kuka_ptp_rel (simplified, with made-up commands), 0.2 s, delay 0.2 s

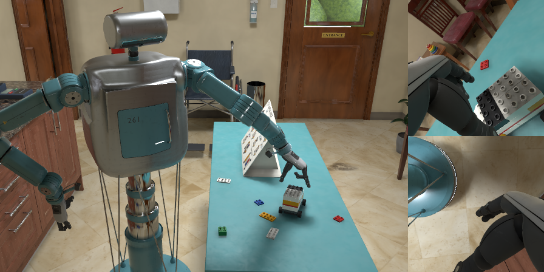R joints -14 74 -61 117 -138 46 -96, -3 -303 767, -73 41 -55, 45 -33 -83, 96, tips 15 -12 123, 21 106 124, 4 106 125. L joints 82 10 132 98 -24 -57 -107, 331 575 844, 0 0 -100, -77 -64 0, 71, tips 15 11 123, 16 -104 124, 6 -45 81. Torso joints 390. Base. Camera 1472 -440 1707, -82 42 -40, 46 89 0

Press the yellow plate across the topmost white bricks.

L: PTP_REL {A1 0.54, A2 -0.52, A3 0.11, A4 1.04, A5 0.40, A6 0.39, A7 0.30}
L: GRIP(61.0)
L: SET_thumb({thumb_x -0.2, thumb_y -9.2, thumb_z 2.1})
L: SET_index({index_x -0.9, index_y 7.1, index_z 1.8})
